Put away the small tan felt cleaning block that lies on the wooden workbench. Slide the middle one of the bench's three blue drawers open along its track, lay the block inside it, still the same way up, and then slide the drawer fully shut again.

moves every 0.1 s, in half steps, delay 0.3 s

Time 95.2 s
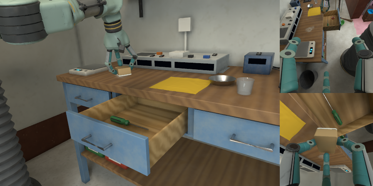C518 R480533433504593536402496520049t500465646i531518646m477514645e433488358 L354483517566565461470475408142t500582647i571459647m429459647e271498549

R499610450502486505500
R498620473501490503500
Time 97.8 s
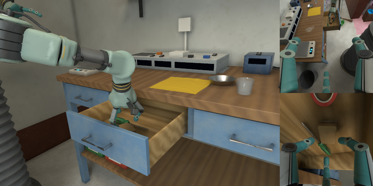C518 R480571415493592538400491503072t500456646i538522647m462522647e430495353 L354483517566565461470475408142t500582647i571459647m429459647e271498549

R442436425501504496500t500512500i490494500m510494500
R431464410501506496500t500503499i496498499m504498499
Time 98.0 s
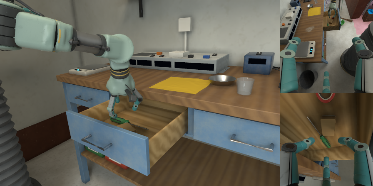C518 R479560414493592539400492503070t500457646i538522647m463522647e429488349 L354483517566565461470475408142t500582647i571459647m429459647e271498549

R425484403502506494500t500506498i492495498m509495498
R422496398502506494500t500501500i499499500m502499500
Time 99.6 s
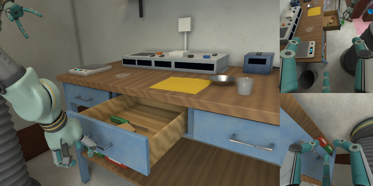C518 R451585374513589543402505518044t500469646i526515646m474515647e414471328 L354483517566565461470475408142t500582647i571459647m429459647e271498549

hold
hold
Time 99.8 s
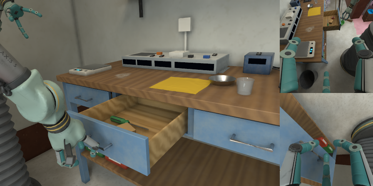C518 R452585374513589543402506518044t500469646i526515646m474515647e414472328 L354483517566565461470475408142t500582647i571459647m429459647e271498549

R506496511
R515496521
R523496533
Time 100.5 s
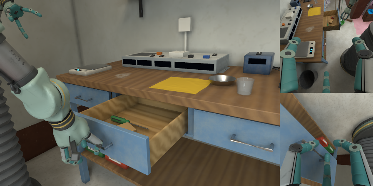C518 R455585377513590542402506518043t500470646i526515646m477517646e416472330 L354483517566565461470475408142t500582647i571459647m429459647e271498549

R565496584m494497501
R565496584
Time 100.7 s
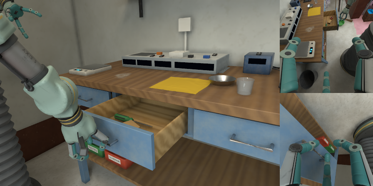C518 R460585385512589543402505518043t500470646i526515646m477517646e420474335 L354483517566565461470475408142t500582647i571459647m429459647e271498549

R565494584t500499501m493497502
R565494584m493497502
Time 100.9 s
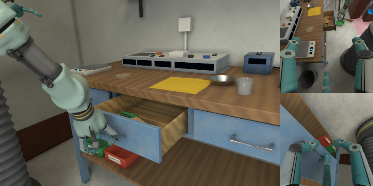C518 R466585392512589543402505518043t500470646i526515646m477516646e423478339 L354483517566565461470475408142t500582647i571459647m429459647e271498549

R567494585m492497501e533548563
R565494584m492497501
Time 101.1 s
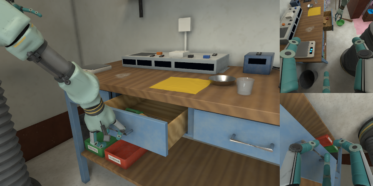C518 R472585400512589543402505518043t500470646i526515646m477516646e426483342 L354483517566565461470475408142t500582647i571459647m429459647e271498549

R562494583m492497501
R552494568
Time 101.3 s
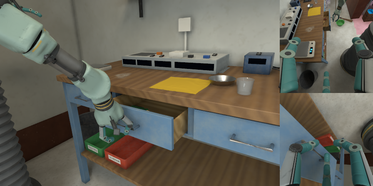C518 R476585405512589543402505518044t500469647i526515646m476516646e427485344 L354483517566565461470475408142t500582647i571459647m429459647e271498549

R539494552t500501499m492497501
R528494537
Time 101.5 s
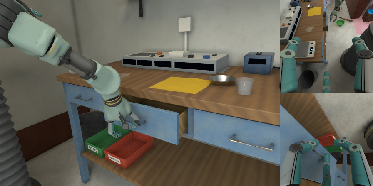C518 R482585413512589543402505518044t500469647i526515646m475516646e430489350 L354483517566565461470475408142t500582647i571459647m429459647e271498549

R522492530
R519492527
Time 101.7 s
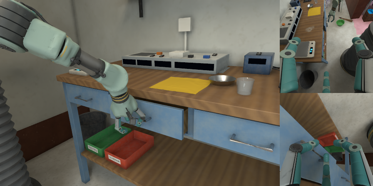C518 R487585420512590543402505518045t500469647i526515646m474515647e433493358 L354483517566565461470475408142t500582647i571459647m429459647e271498549

R517492526
hold
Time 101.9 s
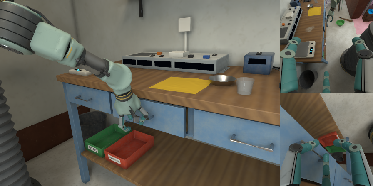C518 R489585422512590543402505518044t500470646i526515646m473515647e434495361 L354483517566565461470475408142t500582647i571459647m429459647e271498549

R506494513501502498500
hold
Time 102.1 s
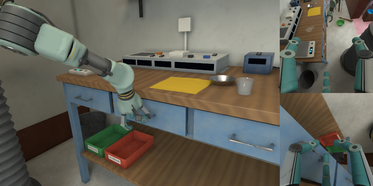C518 R491585424512590543402505518044t500470646i526515646m475516646e434496363 L354483517566565461470475408142t500582647i571459647m429459647e271498549

Rt500499501m489496502
R505496509m488495502
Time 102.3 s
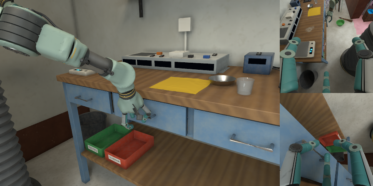C518 R491585424512590543402505518043t500470646i526515646m476517646e434496364 L354483517566565461470475408142t500582647i571459647m429459647e271498549

hold
Rm487494502 L498498499
R501496507t500498500
R493492497m486494502
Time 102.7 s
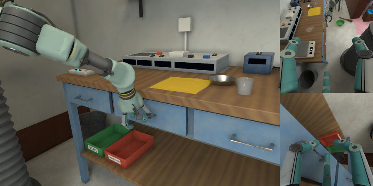C518 R491585424513589543402505518043t500471647i526515646m476517646e434496364 L354483517566565461470475408142t500582647i571459647m429459647e271498549

R481488482t500498500m486493502
R463474457m486494501
R450458437t500497500i504502500m487499500 L494496500
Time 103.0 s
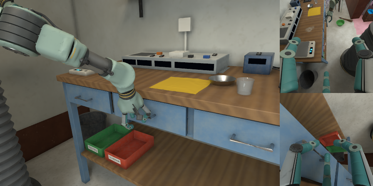C518 R491585424513589543402505518043t500470647i526515646m476516646e434496363 L354483517566565461470475408142t500582647i571459647m429459647e271498549

R443438428t500489500i511506500m490509499
R445422433t500481500i518510500m491515499
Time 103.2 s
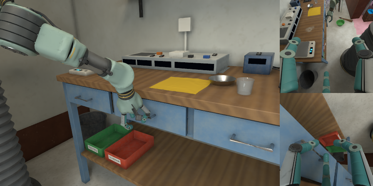C518 R489584423513589543402505518047t500469647i526515646m469512648e433493359 L354483517565565461471475408142t500582647i571459647m429459647e271498549

R455410445t500475500i522513500m488517499
R463408457t500473500i524514500m483516499
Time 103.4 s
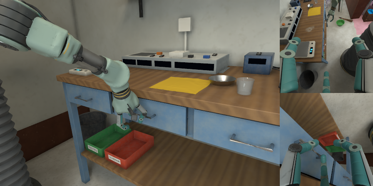C518 R486581418513589543402506519052t500468647i526515647m462510648e432490355 L354483517566565461470475408142t500582647i571459647m429459647e271498549

R473424470t500476500i525514500m479515500
R480444479t500478500i522513500m480513500
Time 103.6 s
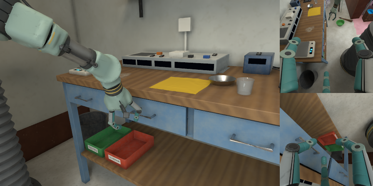C518 R480573410514589543402506519075t500455647i538522647m456520647e426481343 L354483517566565461470475408142t500582647i571459647m429459647e271498549

R489468489 L498498499
R494482493t500492500i507504499m494504499
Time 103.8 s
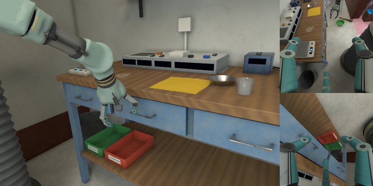C518 R477565406514589543402506519107t500438647i552530647m446530647e423476338 L354483517566565461470475408142t500582647i571459647m429459647e271498549

Rt500495499
Rt500498500
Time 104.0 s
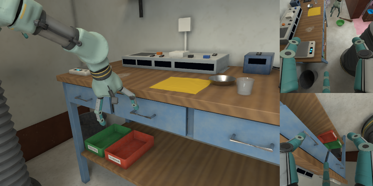C518 R475560404513589543402506519138t500424647i567539647m432538647e421474336 L354483517566565461470475408142t500582647i571459647m429459647e271498549

hold
hold
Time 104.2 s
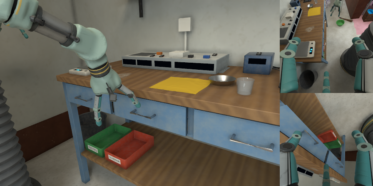C518 R475559404513589543402506519142t500420647i571541647m430540647e421474336 L354483517566565461470475408142t500582647i571459647m429459647e271498549

hold
hold
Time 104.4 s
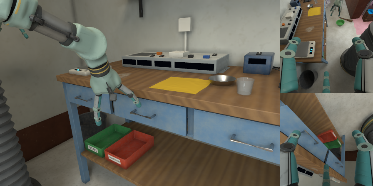C518 R475559404513589543402505519142t500418647i571541647m429540646e421474336 L354483517566565461470475408142t500582647i571459647m429459647e271498549

Rt500500499
hold
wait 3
